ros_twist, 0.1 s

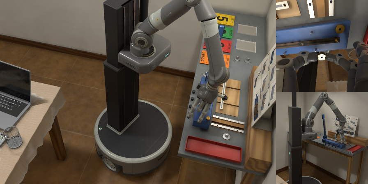R 489 -31 93, -18 -4 -98, 22 -98 0, 15, tips 0 -21 158, 30 94 176, 0 18 160, -30 95 176. Base. Camera 921 -1196 1495, -40 54 -74, 79 61 2

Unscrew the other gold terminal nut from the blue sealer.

twist: {linear: {x: 0.043, y: -0.134, z: -0.060}, angular: {x: -0.01, y: 0.03, z: 0.55}}
gripper: {position: 0.000}
thumb: {thumb_x: 0.000, thumb_y: 0.000, thumb_z: 0.000}
index: {index_x: 0.000, index_y: 0.000, index_z: 0.000}
middle: {middle_x: 0.000, middle_y: 0.000, middle_z: 0.000}
ring: {ring_x: 0.000, ring_y: 0.000, ring_z: 0.000}
cmd_vel: {linear: {x: 0.000, y: 0.000}, angular: {z: 0.00}}
